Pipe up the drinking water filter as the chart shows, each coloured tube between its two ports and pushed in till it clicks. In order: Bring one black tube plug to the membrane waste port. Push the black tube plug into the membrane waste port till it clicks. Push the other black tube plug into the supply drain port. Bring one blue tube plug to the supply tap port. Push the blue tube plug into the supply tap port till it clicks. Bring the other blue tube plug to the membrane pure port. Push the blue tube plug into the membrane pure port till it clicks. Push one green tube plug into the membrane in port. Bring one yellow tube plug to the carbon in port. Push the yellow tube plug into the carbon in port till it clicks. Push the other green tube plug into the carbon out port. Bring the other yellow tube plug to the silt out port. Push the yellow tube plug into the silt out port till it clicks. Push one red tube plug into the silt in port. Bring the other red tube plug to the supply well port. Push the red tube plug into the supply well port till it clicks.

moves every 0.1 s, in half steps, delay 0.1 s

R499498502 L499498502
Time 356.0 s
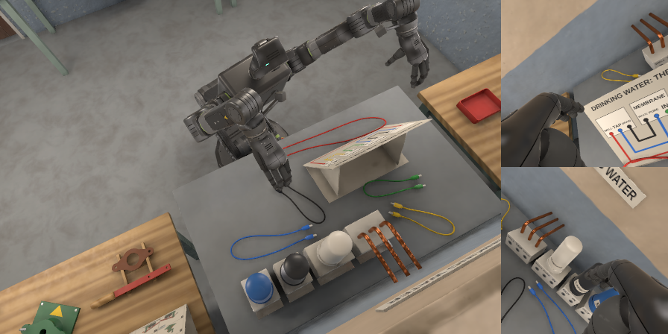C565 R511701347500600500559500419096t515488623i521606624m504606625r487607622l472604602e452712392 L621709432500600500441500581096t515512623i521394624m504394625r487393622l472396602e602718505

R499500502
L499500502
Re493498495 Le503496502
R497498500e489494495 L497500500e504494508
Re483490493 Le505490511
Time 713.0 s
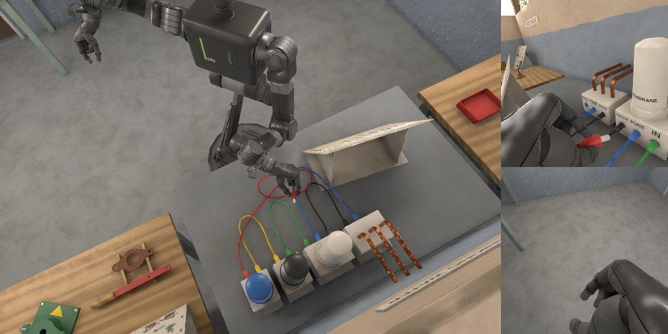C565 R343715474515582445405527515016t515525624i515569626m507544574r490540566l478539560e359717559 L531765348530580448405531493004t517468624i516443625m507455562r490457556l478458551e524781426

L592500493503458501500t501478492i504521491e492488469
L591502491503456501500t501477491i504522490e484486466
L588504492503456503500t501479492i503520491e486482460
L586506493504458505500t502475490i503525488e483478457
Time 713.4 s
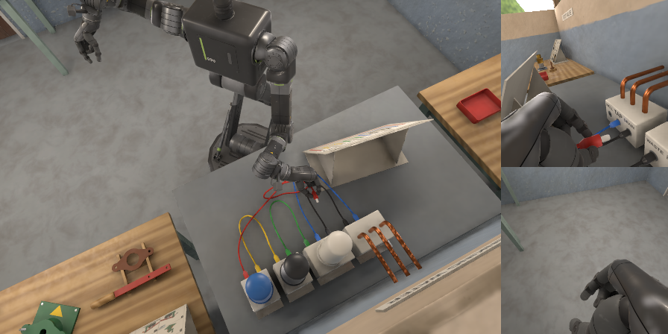C565 R343715474515582445405527515016t515525624i515569626m507544574r490540566l478539560e359717559 L549765347543581460411531467004t517468625i518442625m507455562r490457556l478458551e522779421

L587506495504458505500t503471488i504528486e486474454
L588510494504458505500t503475490i504524489e482468451
L590514493503458507500t503471488i506528486e482462445
L593520495504460509500t503467485i507531483e487458443
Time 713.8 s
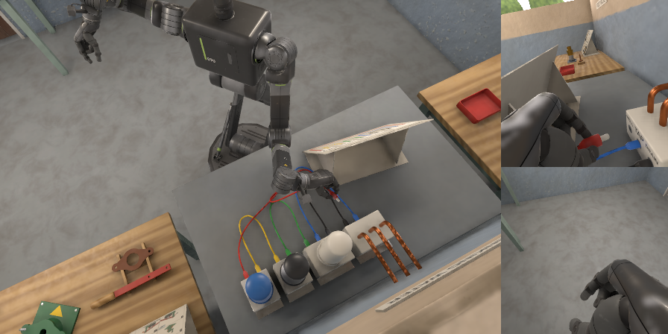C565 R343715474515582445405527515016t515525624i515569626m507544574r490540566l478539560e359717559 L566767347549583475423529443004t517468624i516443625m507455562r490457556l478458551e519774412

L593528495502464510500t503463482i508535480e505458444
L593538495501472508500t503460479i508538477
L587550497499484509500t503458477i509539474
L573562498499502507500
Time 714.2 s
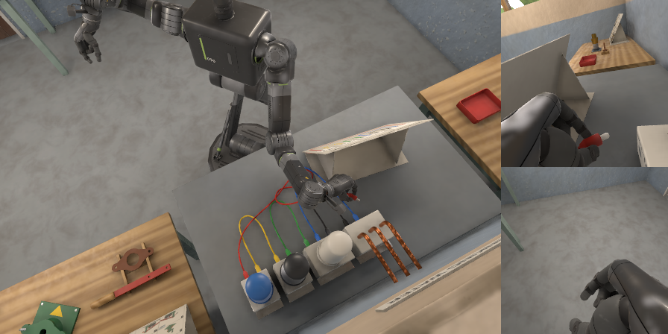C565 R343715474515582445405527515016t515525624i515569626m507544574r490540566l478539560e359717559 L584772346548587489437526427003t518467624i516443625m507455562r490457556l478458551e519766402

L556568501497520503500t503459478
L533566502498536501500
L517556504497542497500
L503548503497544497500
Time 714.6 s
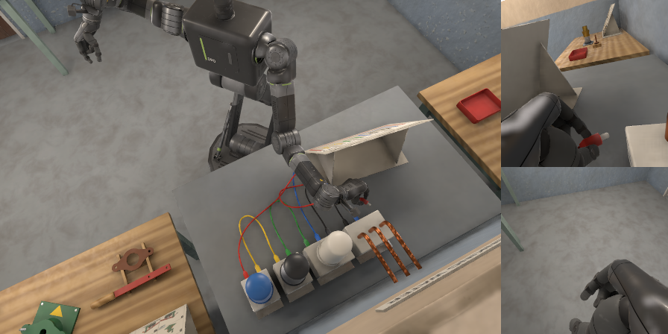C565 R343715473515582445405527515016t515525624i515569626m507544574r490540566l478539560e359717559 L596785346544588484430523433003t518467624i516443625m507455562r490457556l478458551e525770406

L501544502497542497500
L501536502497534497500t502465483i508534480
L503526501497526497500t501471487i506529485
L500514500t499479492i504521491m500500499r500499499l500499499
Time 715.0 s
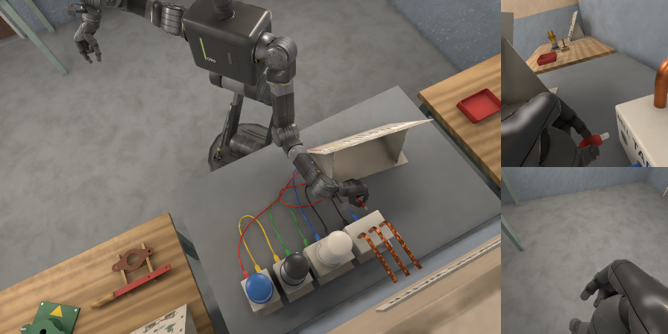C565 R343715474515582445405527515016t515525624i515569626m507544574r490540566l478539560e359717559 L596794346540587471415523453003t518467624i516443625m507455562r490457556l478458551e526778419

L499506498t499480493i504520492
hold
Lm500500501l501501501
hold
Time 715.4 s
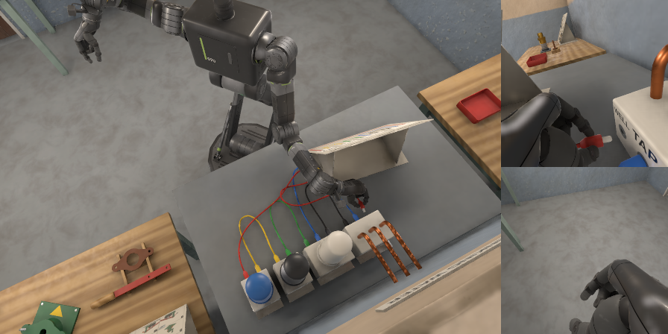C565 R343715474515582445405527515016t515525624i515569626m507544574r490540566l478539560e359717559 L596796346538587468412523458004t516468624i523443626m507455561r490456555l478457550e526779422

Lt506479493i495519491r500501501
Lt510480493i495519490
hold
Lt509478492i504518492
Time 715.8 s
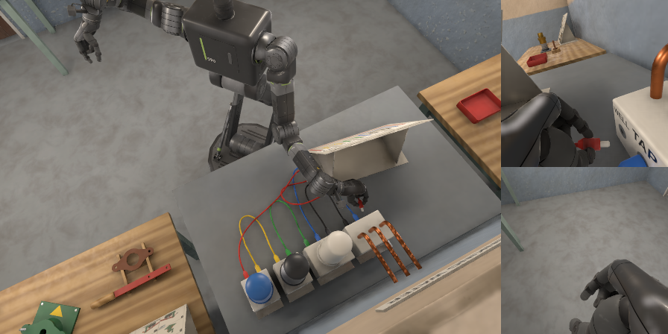C565 R343715474515582445405527515016t515525624i515569626m507544574r490540566l478539560e359717559 L596796346538587468412523458004t514468624i516443625m507454563r490457556l478458551e526779422

Lt502478492i503517493
hold
Lt498478492i501519492
hold
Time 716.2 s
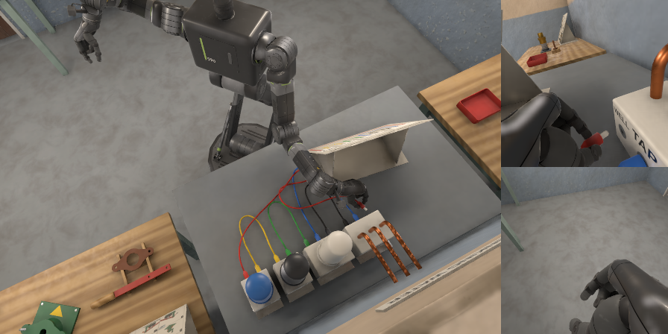C565 R343715474515582445405527515016t515525624i515569626m507544574r490540566l478539560e359717559 L596796346538587468412523458004t521468625i516443625m507454563r490457556l478458551e526779422

hold
hold
hold
hold
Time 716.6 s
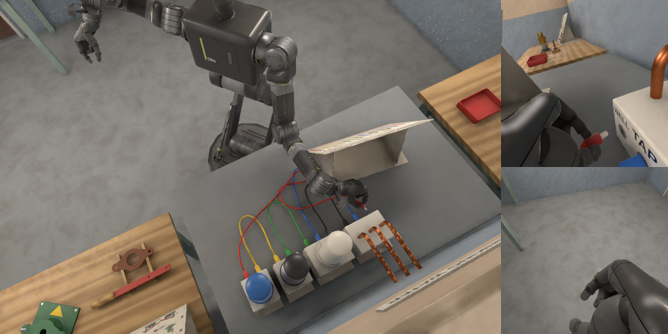C565 R343715474515582445405527515016t515525624i515569626m507544574r490540566l478539560e359717559 L596796346538587468412523458004t521468624i516443625m507454563r490457556l478458551e526779422

Lt498479493
hold
hold
hold
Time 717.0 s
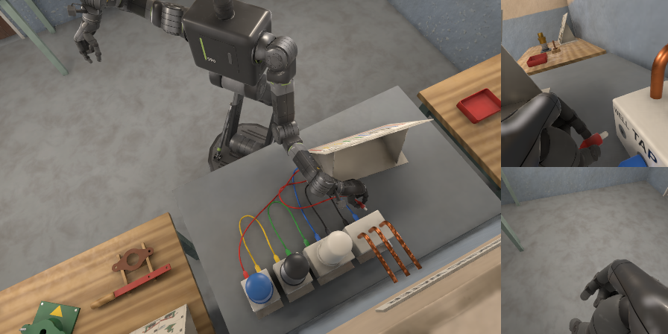C565 R343715474515582445405527515016t515525624i515569626m507544574r490540566l478539560e359717559 L596796346539587468412523458004t520468625i516443625m507454563r490457556l478458551e526779422

hold
hold
hold
hold
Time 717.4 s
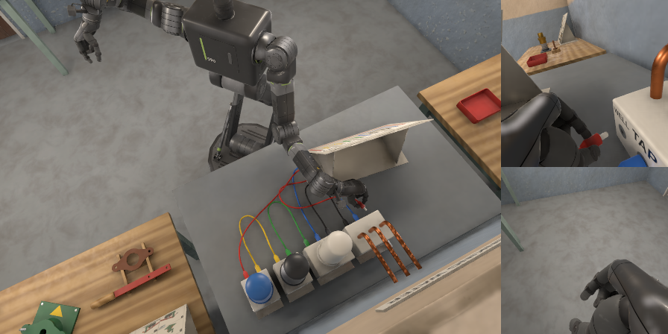C565 R343715474515582445405527515016t515525624i515569626m507544574r490540566l478539560e359717559 L596796346539587468412523458004t519468625i516443625m507454563r490457556l478458551e526779422

hold
Lt498479492
hold
hold
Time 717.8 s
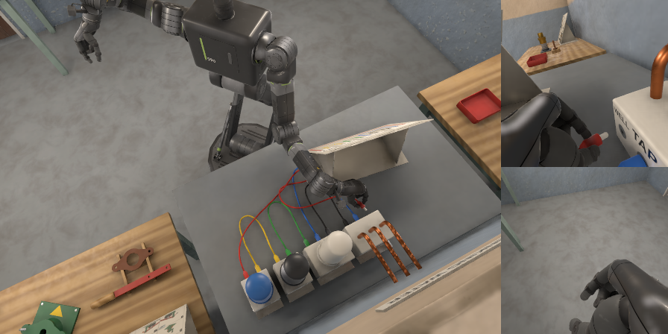C565 R343715474515582445405527515016t515525624i515569626m507544574r490540566l478539560e359717559 L596796346539587468412523458004t519468625i516443625m507454563r490457556l478458551e526779422

hold
hold
hold
hold
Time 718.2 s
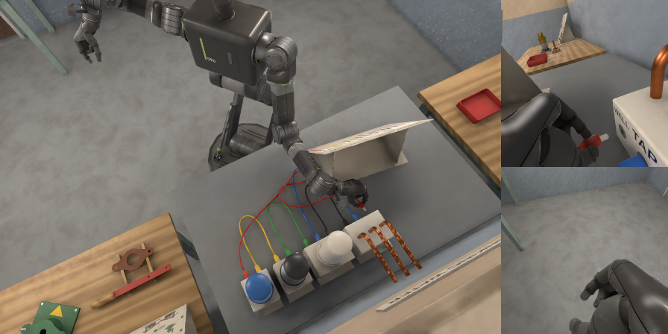C565 R343715474515582445405527515016t515525624i515569626m507544574r490540566l478539560e359717559 L596796346539587468412523458004t517468624i516443625m507454563r490457556l478458551e526779422

L501498497500502500500
L502498495499506498500e484500498
L505496491500514494500e461498494
L505496491503520490500e438496491
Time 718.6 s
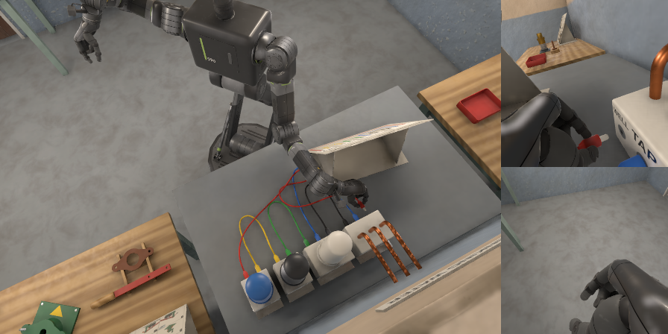C565 R343715474515582445405527515016t515525624i515569626m507544574r490540566l478539560e359717559 L596795346538586467412524459004t516468624i516443625m507454563r490457556l478458551e525779422

L505496496505522487500t502477491i504523489e429494490
L500502500508522484500t502472489i505527487e425492492
L497504503510520483500t503468486i506531483e431490494
L495506504510516487500t504464483i506534480e448490495
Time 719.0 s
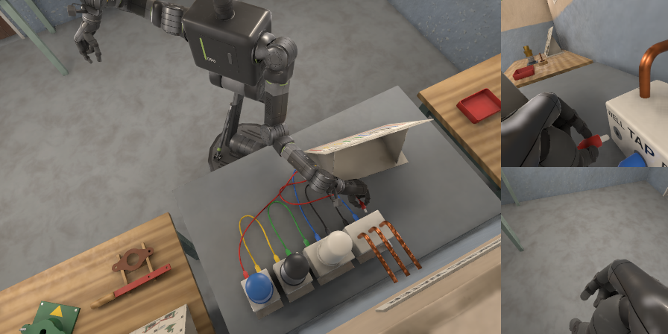C565 R343715474515582445405527515016t515525624i515569626m507544574r490540566l478539560e359717559 L597795345540584464409531472004t516468624i517443625m507454563r490457556l478458551e513778420

L497504503506510493500
L500502500503504497500t503472488i505527487m500500499r499499499l500499499
Lt502480493i504519492
L501500497
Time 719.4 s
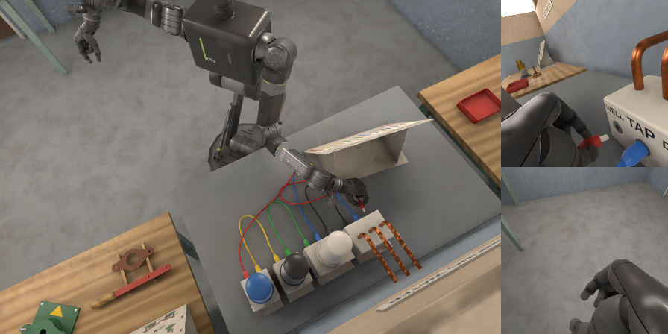C565 R343715474515582445405527515016t515525624i515569626m507544574r490540566l478539560e359717559 L597796346542584465409538481003t517467624i516443625m507454562r490457556l478458551e506777420

Li500520491
Lt504480493i493520490m500500501l500501500
Lt508482494i493518491
Lt503489496i496508496r500501501l501501501
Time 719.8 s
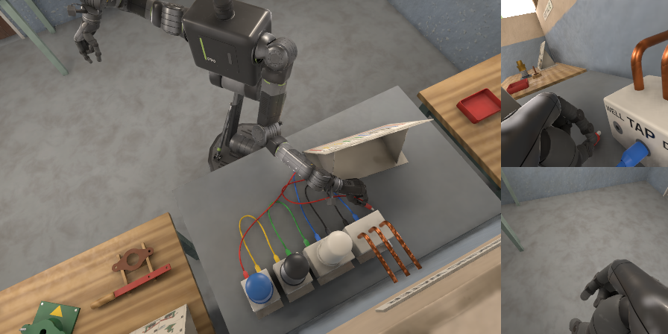C565 R343715474515582445405527515016t515525624i515569626m507544574r490540566l478539560e359717559 L597796346543583465410538481000t514457621i523454622m507454562r489456555l478458550e506777420

Lt502506503i495492504m499502512r501504511l502503509
Lt504502503i498495504
Lt504502502m500500506r500501505l500501505
L499496498501496502500t502508501i499490500m500500503r500500502l500500502
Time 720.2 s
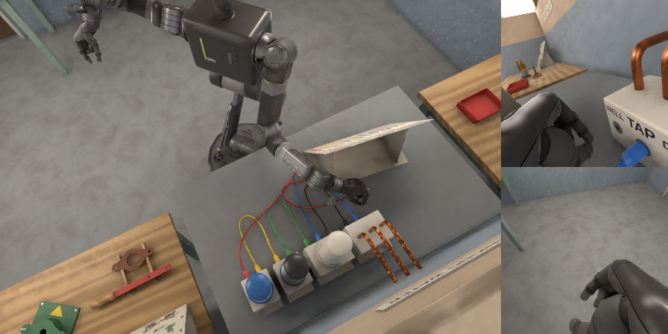C565 R343715474515582445405527515016t515525624i515569626m507544574r490540566l478539560e359717559 L597796346543583465410538481000t513461624i517447626m506457572r490460564l479461557e506777420

L498488496501488502500t500514500i498485499
L498478496500478504500r500500502
L497472497500468504500
L494470500499462507500
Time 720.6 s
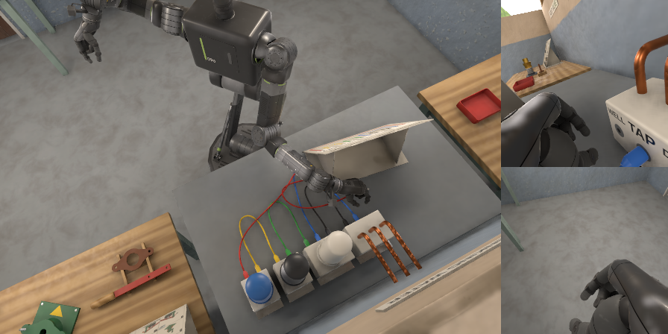C565 R343715474515582445405527515016t515525624i515569626m507544574r490540566l478539560e359717559 L597794346544584468411537475011t515472624i515434625m506457575r490460566l479461559e505775417

L491472504501458508500
L492474507500458511500
L490476508499458509500
L491480510499458509500
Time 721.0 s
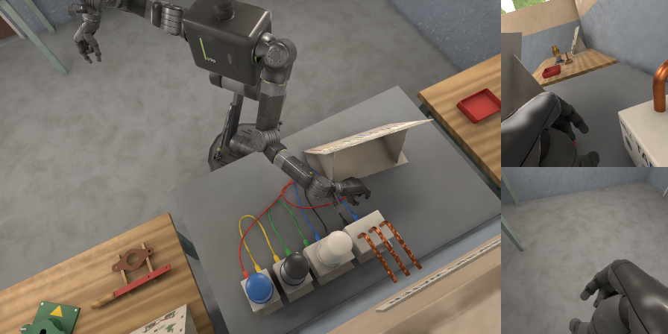C565 R343715474515582445405527515016t515525624i515569626m507544574r490540566l478539560e359717559 L595788347546586480419532452015t515475624i515432625m506457575r490460566l479461559e505768407

L489482511499458509500
L490484513498458512500
L488484513498460512500
L490486513497460510500
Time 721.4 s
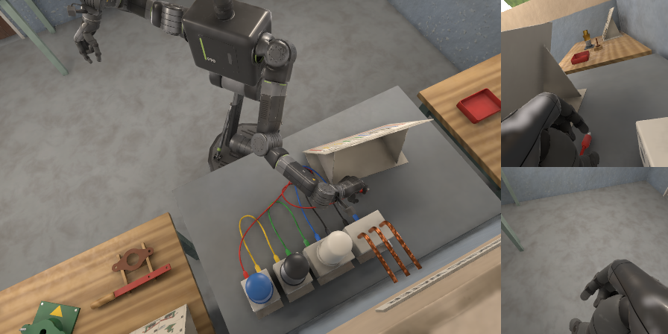C565 R343715474515582445405527515016t515525624i515569626m507544574r490540566l478539560e359717559 L593785350545589491434527430015t515475624i515432625m506457575r490460566l479461559e506761398

L490490513497460508500
L493492514495458509500
L493492514493460509500
L495494513490460508500
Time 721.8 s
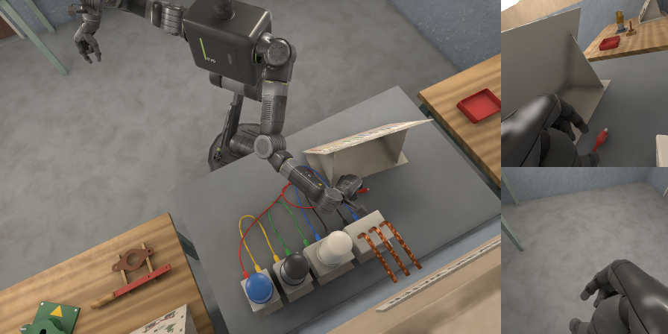C565 R343715474515582445405527515016t515525624i515569626m507544574r490540566l478539560e359717559 L591783353541591501453521414015t515475624i515432625m506457575r490460566l479461559e510754391

L496496512490460506500e518460471
L498500512489460505500e513452469
L500502511488460503500e512452471
L500506511485462500500e509458475
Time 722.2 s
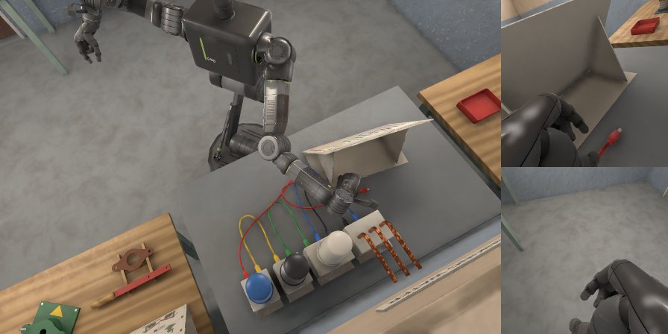C565 R343715473515582445405527515016t515525624i515569626m507544574r490540566l478539560e359717559 L590782356536593505478513403015t515475624i515432625m506457575r490460566l479461559e513747386

L502510510484462498500e512468482
L506516509481462495500
L507522508479464491500
L509522507481470490500
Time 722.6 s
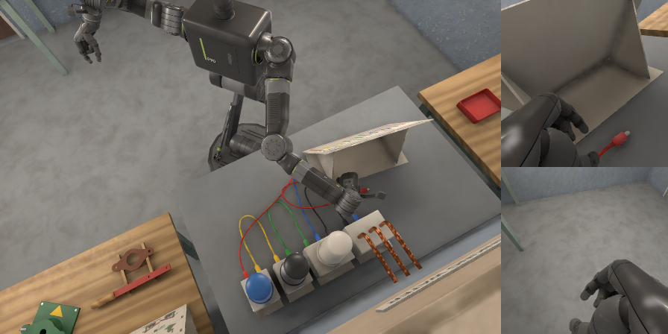C565 R343715473515582445405527515016t515525624i515569626m507544574r490540566l478539560e359717559 L590784358536593504503503400015t515475624i515432625m506457575r490460566l479461559e515740382

L506518504485478491500
L505510502491486493500
hold
hold
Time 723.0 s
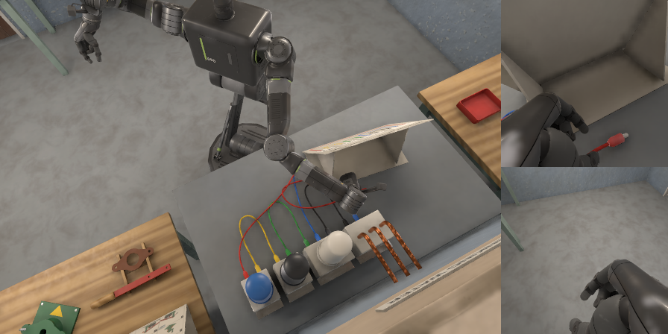C565 R343715473515582445405527515016t515525624i515569626m507544574r490540566l478539560e359717559 L592788359541591500519492402015t515475624i515432625m506457575r490460566l479461559e517741382

hold
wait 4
L513512505497504499500
L526526511495506498500
L536536513495506498500
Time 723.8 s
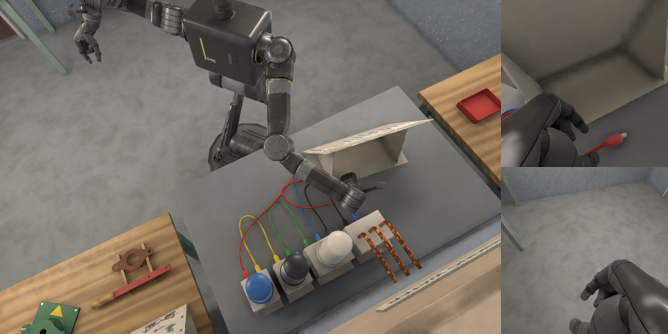C565 R343715473515582445405527515016t515525624i515569626m507544574r490540566l478539560e359717559 L593789359542591499518490402015t515475624i515432625m506457575r490460566l479461559e517741383

L538536513494506496500
L537536511494506496500
L535534512492506497500
L526534506
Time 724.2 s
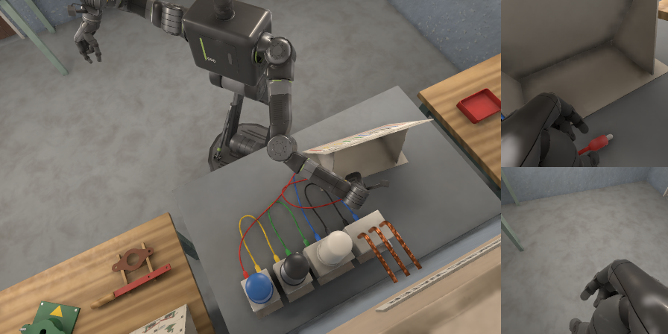C565 R343715473515582445405527515016t515525624i515569626m507544574r490540566l478539560e359717559 L600796362544590493514486402015t515475624i515432625m506457575r490460566l479461559e520746385

L517534504
L506530500500502500500
L502522499
L500512500
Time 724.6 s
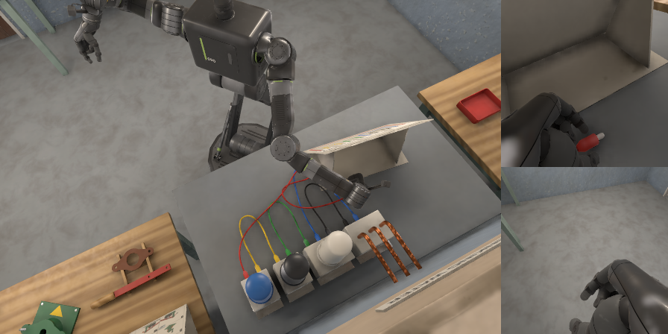C565 R343715474515582445405527515016t515525624i515569626m507544574r490540566l478539560e359717559 L603803362544590491513484402015t515475624i515432625m506457575r490460566l479461559e523749387

hold
hold
Lt500497500i499501500
Lt500494500i500503500
hold
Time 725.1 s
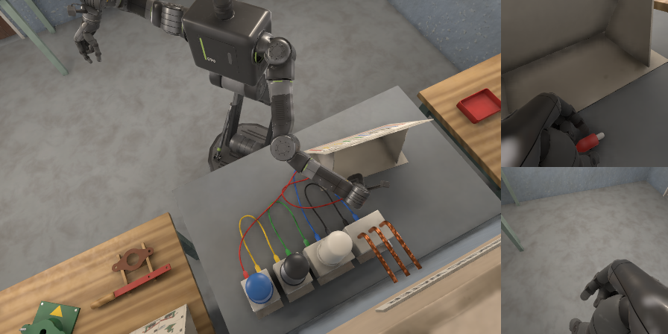C565 R343715474515582445405527515016t515525624i515569626m507544574r490540566l478539560e359717559 L603803363544589491512484402014t515474624i515433625m506457575r490460566l479461559e523749387

Lt500495500i500504500
Lt500496500
Lt500496500i500503500
Lt500496500i500504500
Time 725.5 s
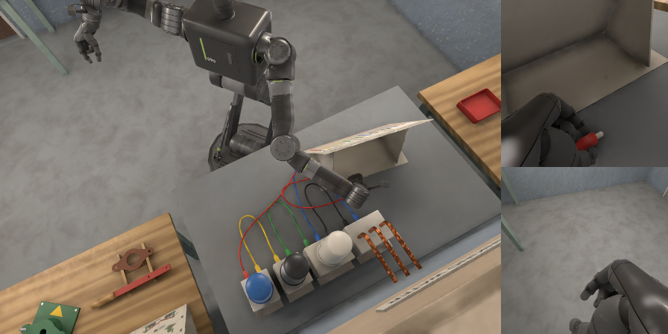C565 R343715474515582445405527515016t515525624i515569626m507544574r490540566l478539560e359717559 L603803363544589491512484402006t515468624i515436625m506457575r490460566l479461559e523749387

Lt501493498i501506498m500500499
Lt503477491i504522492m500500497r500500497l500499498
Lt505464481i507535482l501500497
Lt504469485i505531485m500500497r500500497l501500497
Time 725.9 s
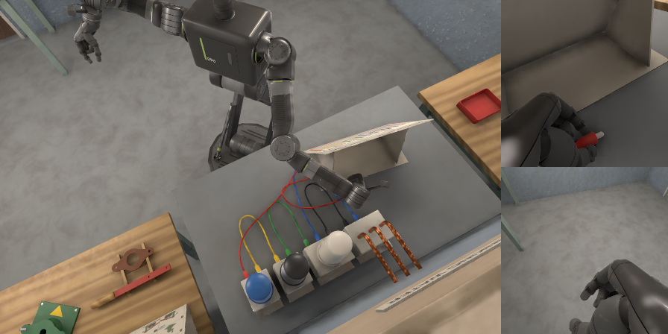C565 R343715474515582445405527515016t515525624i515569626m507544574r490540566l478539560e359717559 L603804362544589491512484402002t515465624i516438625m506457573r490460565l479461559e523749387

Lt503478491i503523490m500500497r500500497l501499498
Lt503480492i503522491m500500497r500500497l501500498
Lt503484494i501518493m500500497r500500497l500500498
Lm500500497r500500497l500500498
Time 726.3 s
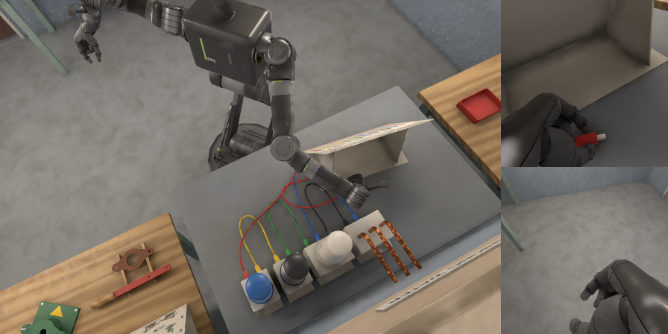C565 R343715474515582445405527515016t515525624i515569626m507544574r490540566l478539560e359717559 L603804362544590491512484402001t514463623i519438625m506457569r490460561l479460555e523749387

Lt505479491i503522491m500500497l500500498
Lt505481492i503520492m500500497r500499497l500499498
L499496498502502499500m500500497l500499498
L499490498504506498500t504483494i503517494
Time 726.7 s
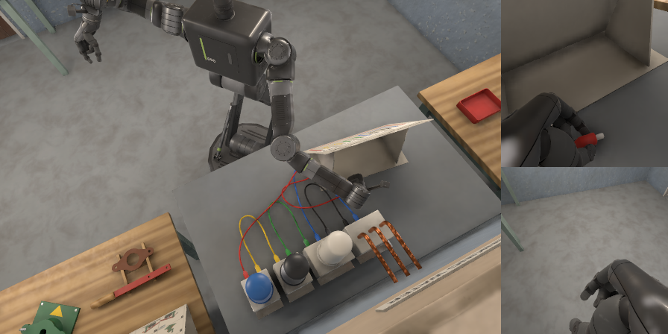C565 R343715474515582445405527515016t515525624i515569626m507544574r490540566l478539560e359717559 L603804362544589491512484402002t514464623i515438625m506457566r490460558l479460553e523749387

L503480497507512497500m500499498r499499499l500499499
L504470498510518494500e483500500
L505464496513524490500e477502501
L506458493515528489500m500499500r500498499
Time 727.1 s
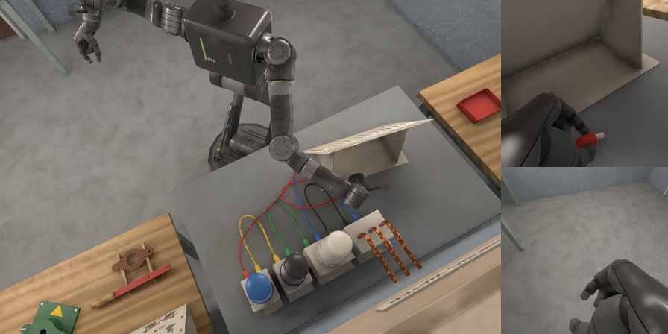C565 R343715473515582445405527515016t515525624i515569626m507544574r490540566l478539560e359717559 L604800362545589492505488401002t515465624i516438625m506456563r490459557l478459551e521750387

L510456492514530488500
L513456490514530488500
L520456485513530488500
L525452481513530488500
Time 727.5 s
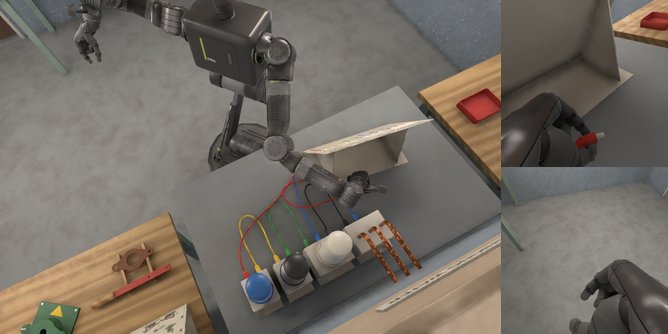C565 R343715474515582445405527515016t515525624i515569626m507544574r490540566l478539560e359717559 L606792361550586491485498401003t516465624i516438625m506455563r490457556l478459551e516751388

L531452476511532489500
L532454472511532489500
L531464470511534489500
L524474473511534489500
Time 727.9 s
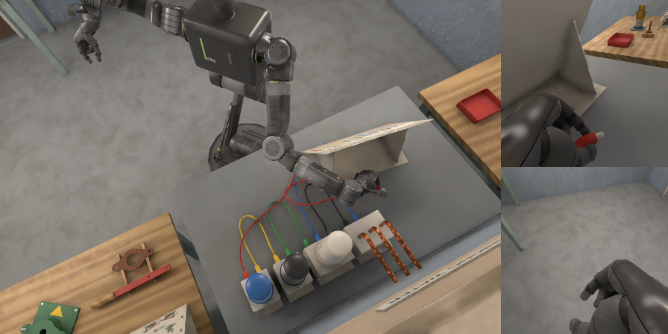C565 R343715474515582445405527515016t515525624i515569626m507544574r490540566l478539560e359717559 L611783356553583486465507406003t516465624i516438625m506455563r490457556l478459551e516752389

L510494481510534492500t502481493i503520492
L490514491509534494500t502483494i503518493
L471532499506534493500
L457542500506534493500
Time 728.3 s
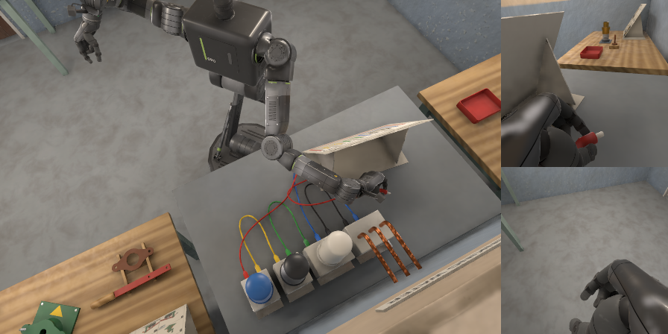C565 R343715473515582445405527515016t515525624i515569626m507544574r490540566l478539560e359717559 L613781352554582480446515417003t516465624i515438625m506455563r490457556l478459551e514756393

L450544494505532491500
L446544485505526491500e451532544
L447542476503522492500e459524538
L449536471501520493500e468518533
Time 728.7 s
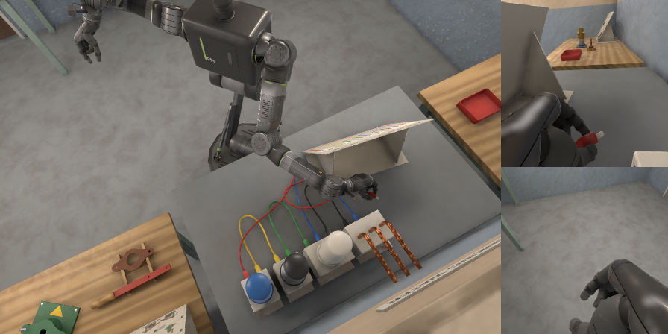C565 R343715474515582445405527515016t515525624i515569626m507544574r490540566l478539560e359717559 L604789351553580471431521431003t516465624i516439625m506455563r490457556l478459551e505765402

L456530472500518494500
L465522478498514496500
L479514485
L493504492500504500500
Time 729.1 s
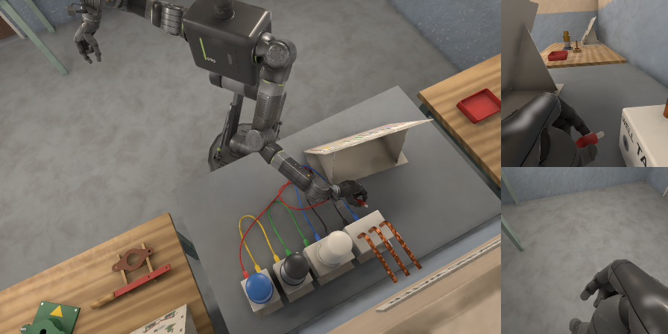C565 R343715474515582445405527515016t515525624i515569626m507544574r490540566l478539560e359717559 L595796346553578465424525440003t516465624i516439625m506455563r490457556l478459551e500768408

L498502496
Lt501483494
hold
hold
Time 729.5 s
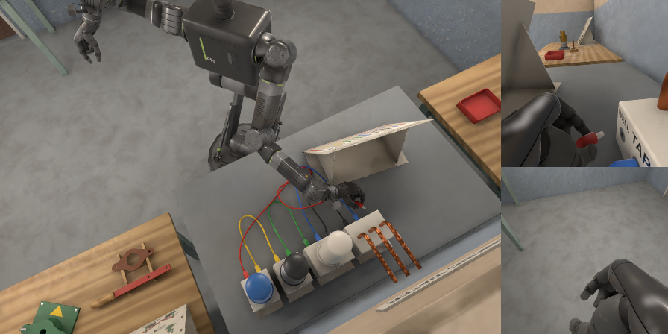C565 R343715474515582445405527515016t515525624i515569626m507544574r490540566l478539560e359717559 L594796345552578464423525441003t516465624i516439625m506455563r490457556l478459551e499768408

hold
hold
hold
hold
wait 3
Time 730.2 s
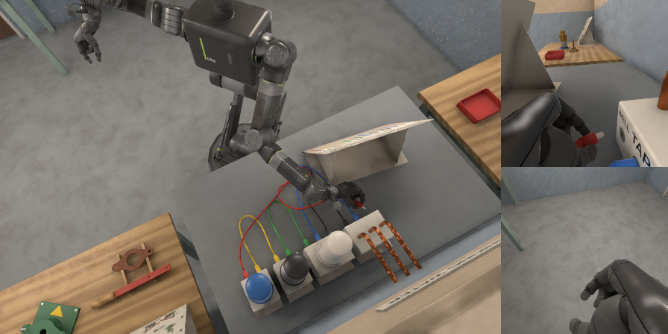C565 R343715474515582445405527515016t515525624i515569626m507544574r490540566l478539560e359717559 L594796345552578464423525441003t516465624i516439625m506455563r490457556l478459551e499768408

hold
hold
Lt500483493
hold
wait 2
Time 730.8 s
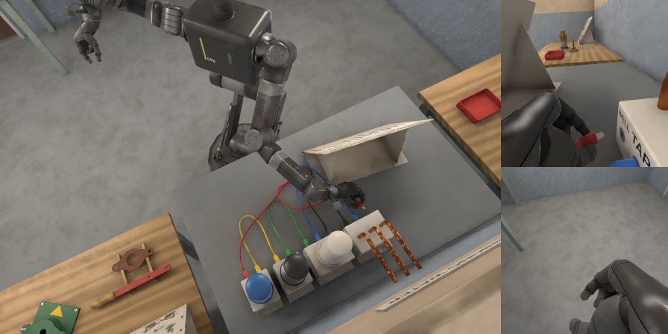C565 R343715474515582445405527515016t515525624i515569626m507544574r490540566l478539560e359717559 L594796345552578464423525441003t515465623i516439625m506455563r490457556l478459551e499768408

hold
hold
hold
hold
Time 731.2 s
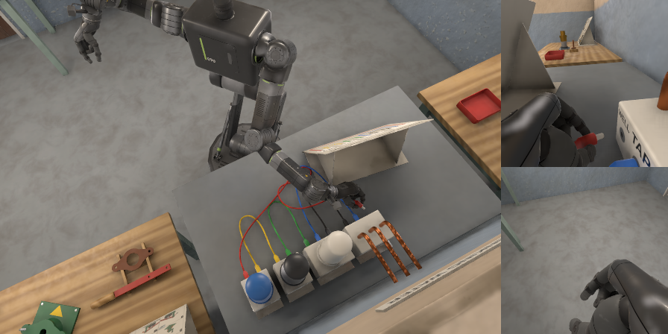C565 R343715474515582445405527515016t515525624i515569626m507544574r490540566l478539560e359717559 L594796345552578464423525441003t514465623i516439625m506455563r490457556l478459551e499768408

hold
hold
hold
hold
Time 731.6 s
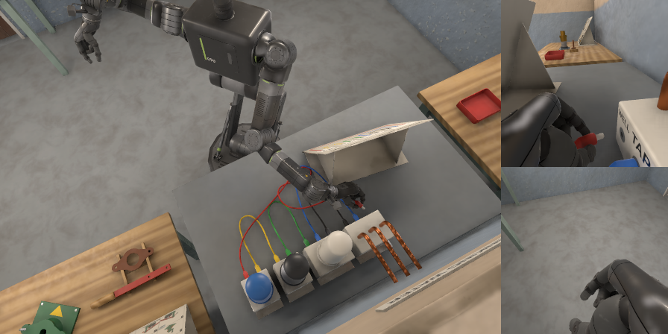C565 R343715474515582445405527515016t515525624i515569626m507544574r490540566l478539560e359717559 L594796345552578464423525441003t514465623i516439625m506455563r490457556l478459551e499768408

hold
Lt503483494
hold
hold
